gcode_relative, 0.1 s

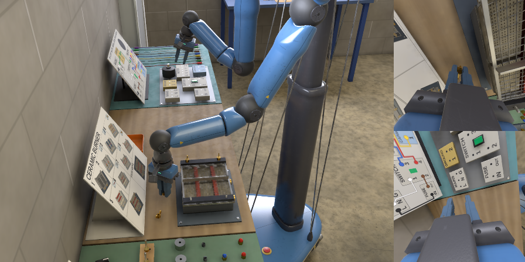R 272 -487 1051, 18 -24 -95, -87 41 -26, 29. L 573 188 866, 1 0 -100, -66 75 -1, 13. Base. Camera 826 1230 1841, -29 -78 -56, -93 36 -2

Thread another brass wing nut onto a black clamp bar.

T2 G91 G1 X-7.6 Y8.6 Z16.6 A-0.2 B0.0 C7.3 S0.5
